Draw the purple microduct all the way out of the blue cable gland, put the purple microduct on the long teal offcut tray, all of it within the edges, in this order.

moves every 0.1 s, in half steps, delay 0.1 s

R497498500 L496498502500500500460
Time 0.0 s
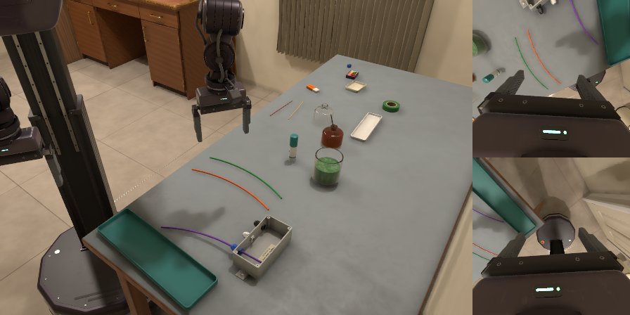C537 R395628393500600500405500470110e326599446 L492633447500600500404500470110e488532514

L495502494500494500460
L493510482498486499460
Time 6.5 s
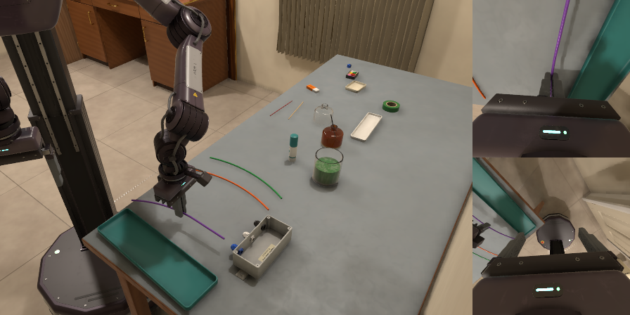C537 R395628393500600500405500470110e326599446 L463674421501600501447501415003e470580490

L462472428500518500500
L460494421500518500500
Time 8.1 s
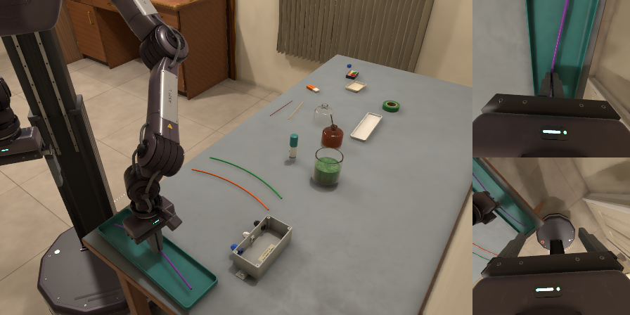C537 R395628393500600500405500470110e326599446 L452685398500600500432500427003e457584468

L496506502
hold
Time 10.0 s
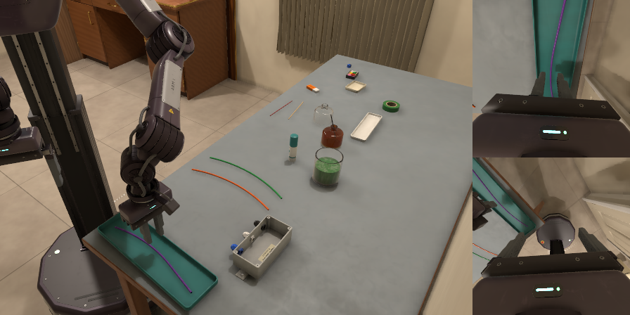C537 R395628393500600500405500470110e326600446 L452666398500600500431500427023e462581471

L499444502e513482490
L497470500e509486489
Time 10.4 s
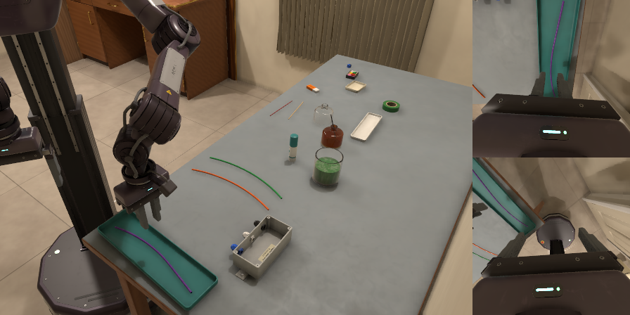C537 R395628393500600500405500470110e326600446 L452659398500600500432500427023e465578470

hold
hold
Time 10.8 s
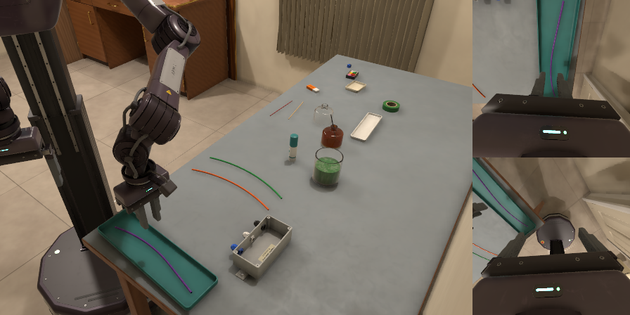C537 R395628393500600500405500470110e326600446 L452659398500600500432500427023e465578470

hold
hold
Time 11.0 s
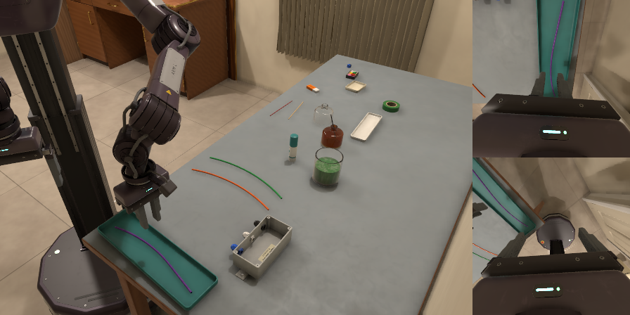C537 R395628393500600500405500470110e326600446 L452659398500600500431500427023e465578470

hold
hold
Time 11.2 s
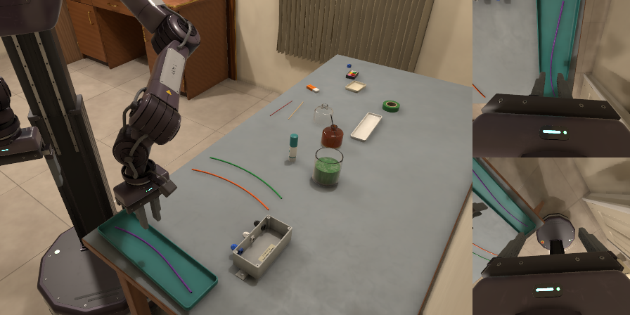C537 R395628393500600500405500470110e326600446 L452659398500600500431500427023e465578470

done
